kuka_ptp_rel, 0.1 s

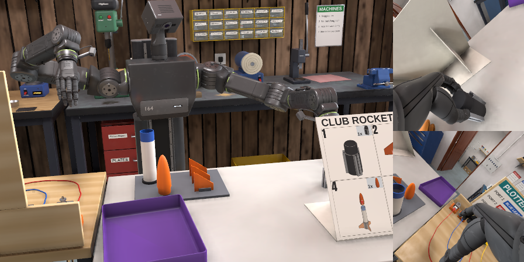R joints 155 75 -123 119 -87 81 -138, 439 -315 286, 0 0 -100, 100 0 0, 81, tips 13 -10 103, 18 89 104, 3 90 105, -11 90 102, -24 88 86. L joints 68 47 -47 58 61 -66 2, 672 426 78, 0 0 -100, -100 0 0, 31, tips 13 -16 104, 20 -60 105, 5 -59 105, -8 -34 52, -17 -33 47. Torso joints 610. Base. Camera 1682 -209 533, -94 20 -29, 22 97 -3

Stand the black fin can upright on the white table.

L: GRIP(16.4)
L: SET_little({little_x -0.4, little_y 0.5, little_z -1.3})
